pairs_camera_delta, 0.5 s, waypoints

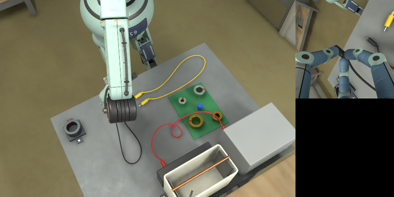R -130 -24 1043, -23 -21 95, 32 90 28, 11, tips 0 -21 147, 9 3 144, -9 4 144. Base. Camera 1028, -5 -48 -87

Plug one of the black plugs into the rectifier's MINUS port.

position x=+19 y=-99 z=-112 rotation rx=+0.1 ry=-14.9 rz=-30.0 grip=-11 thumb thumb_x=+0 thumb_y=+0 thumb_z=+0 index index_x=-7 index_y=+0 index_z=-3 middle middle_x=+8 middle_y=-2 middle_z=-3 | base forward=+0 left=+0 turn_left=+0.0
